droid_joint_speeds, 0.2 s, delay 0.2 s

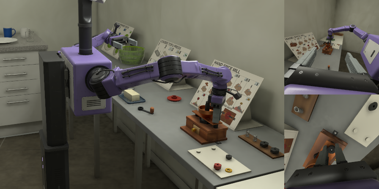R joints 119 39 46 76 93 87 42, 595 -306 110, 0 0 -100, -69 -72 0, 24. L joints 129 116 71 120 5 -84 137, 371 323 344, 31 -95 -7, -95 -30 -7, 94. Torso joints 748. Base. Camera -345 -1723 784, 35 88 -32, 93 -36 3

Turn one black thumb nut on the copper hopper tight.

[0.03, -0.01, -0.03, 0.01, 0.02, -0.01, 2.01, 0.80, 0.00, 0.00, 0.00, 0.00, 0.00, 0.00, 0.00, 0.00, 0.000, 0.000, 0.000, 0.00]
